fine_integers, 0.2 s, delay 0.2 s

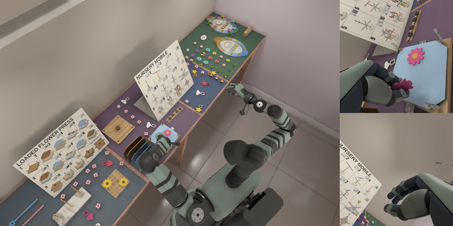R 422 -372 388, 71 0 -71, 71 0 71, 8, tips 12 29 105, 19 50 106, 5 49 105, -8 34 55. L 516 37 75, -1 0 -100, -93 38 1, 0, tips 14 -31 105, 21 -43 106, 6 -43 106, -8 -35 49. Base. Camera 29 432 1407, 40 -36 -84, -62 -78 4
42193,-37205,38797,17631,17578,7296,803,1211,2899,10493,1946,4994,10581,505,4931,10540,-846,3370,5530,51612,3736,7528,17479,-25979,-19,0,1370,-3051,10494,2059,-4286,10582,550,-4335,10564,-827,-3487,4927,0,0,0

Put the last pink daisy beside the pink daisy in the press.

42140,-37126,38841,17613,17578,7291,785,1220,2903,10495,1943,4988,10581,435,4870,10543,-848,3393,5463,51508,3537,6798,17750,-25975,-31,0,1473,-3829,10270,1956,-3946,10496,511,-3996,10409,-828,-3489,4918,-1,-6,0
